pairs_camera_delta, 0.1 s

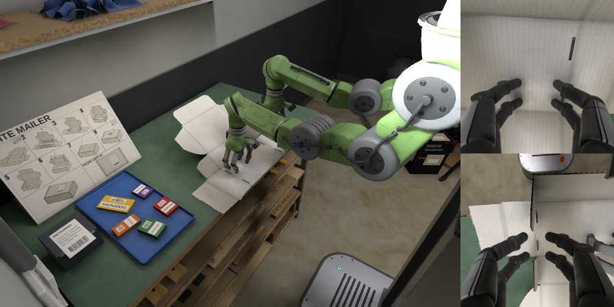R 168 -99 1129, 3 79 62, -63 49 -60, 27, tips 19 -22 147, 18 21 147, -18 21 147, -18 -21 147. L 30 39 1087, 3 78 63, -61 52 -61, 50, tips 18 33 147, 18 -33 147, -18 -33 147, -18 33 147. Base. Camera 727, -4 -78 -62

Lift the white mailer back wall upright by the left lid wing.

R: position x=+2 y=+38 z=+30 rotation rx=+0.1 ry=+0.3 rz=-0.4 grip=+2 thumb thumb_x=+0 thumb_y=+0 thumb_z=+0 index index_x=+0 index_y=+1 index_z=+0 middle middle_x=+0 middle_y=+1 middle_z=+0 ring ring_x=+0 ring_y=-1 ring_z=+0 | L: position x=+3 y=+10 z=+6 rotation rx=-0.5 ry=+0.3 rz=-0.2 grip=+9 thumb thumb_x=+0 thumb_y=+0 thumb_z=+0 index index_x=+0 index_y=-10 index_z=+2 middle middle_x=+0 middle_y=+0 middle_z=+0 ring ring_x=+0 ring_y=+3 ring_z=+1 | base forward=+0 left=+0 turn_left=+0.0
